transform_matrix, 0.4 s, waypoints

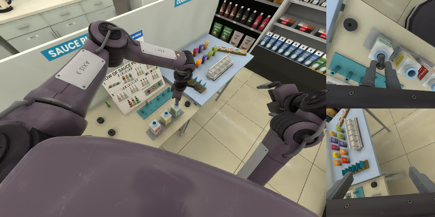R 494 -290 1191, 64 0 -77, -58 -65 -49, 110. L 539 62 975, 0 0 -100, -100 7 0, 17. Base. Camera 120 20 1580, 47 16 -87, 31 -95 0
right matrix: 0.500 -0.580 0.643 0.494 -0.758 -0.653 0.001 -0.290 0.419 -0.488 -0.766 1.191; gripper: 0.110
left matrix: -0.069 -0.998 0.002 0.539 -0.998 0.069 -0.004 0.062 0.004 -0.002 -1.000 0.975; gripper: 0.017
base: 0.000 0.000 0.000

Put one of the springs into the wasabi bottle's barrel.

right matrix: 0.500 -0.580 0.644 0.494 -0.757 -0.653 0.001 -0.290 0.420 -0.488 -0.765 1.191
left matrix: -0.068 -0.998 0.003 0.539 -0.998 0.068 -0.004 0.062 0.004 -0.003 -1.000 0.952; gripper: 0.013
